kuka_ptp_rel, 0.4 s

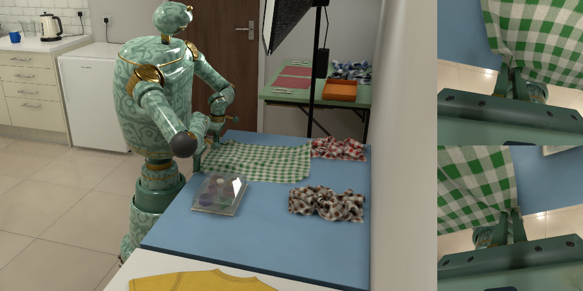R joints 67 40 -104 137 85 -103 137, 232 -138 794, -9 0 -100, -5 -100 1, 11. L joints 43 35 -78 134 93 -129 132, 248 116 794, -7 1 -100, -6 -100 0, 11. Torso joints 302. Base. Camera 737 -1626 1638, -24 87 -43, 97 25 -2

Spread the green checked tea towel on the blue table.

R: PTP_REL {A1 0.17, A2 -0.76, A3 -0.06, A4 -0.32, A5 0.31, A6 -0.35, A7 0.58}
R: GRIP(0.6)
L: PTP_REL {A1 0.16, A2 -0.53, A3 -0.24, A4 -0.21, A5 0.09, A6 -0.10, A7 0.42}
L: GRIP(0.7)
